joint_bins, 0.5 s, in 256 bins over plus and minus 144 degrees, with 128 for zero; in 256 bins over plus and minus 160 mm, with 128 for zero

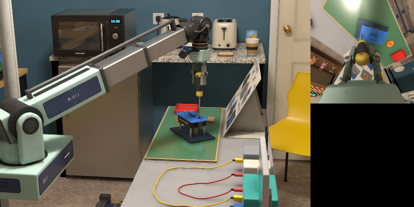R joints -47 106 178 174 1 -106 -3, 577 575 266, -1 1 -100, -77 63 2, 32. Torso joints 580. Base. Camera 763 -1480 779, -17 94 -28, 98 17 -2

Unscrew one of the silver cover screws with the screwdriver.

128 128 129 129 127 128 71 0 128 128 128 128
